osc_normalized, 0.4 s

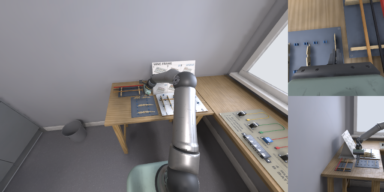R 659 86 874, 1 51 -86, 100 -1 0, 2. Base. Camera 15 140 1501, 72 -9 -69, -12 -99 0

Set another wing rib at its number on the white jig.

[0.003, 0.000, 0.037, 0.000, 0.000, 0.000, 1.00, 0.000, 0.000, 0.000]
